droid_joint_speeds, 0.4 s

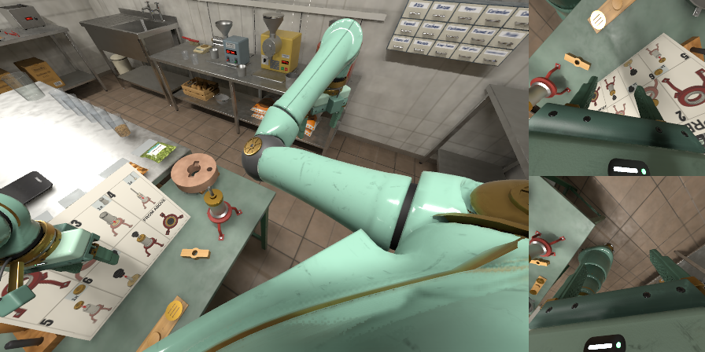R joints 70 -23 56 104 34 162 37, 431 -373 349, 0 0 -100, 0 -100 0, 110. L joints 72 65 -81 127 111 -106 -98, 347 269 253, 0 -1 -100, 23 97 -1, 66. Torso joints 452. Base. Camera 101 -33 682, 55 -27 -79, -44 -90 0

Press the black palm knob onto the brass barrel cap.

[0.00, 0.00, 0.00, 0.00, 0.00, 0.00, 0.00, 0.00, -0.29, 0.76, 0.05, 0.04, -0.25, 0.51, -0.19, 0.40, 0.000, 0.000, 0.000, 0.000]
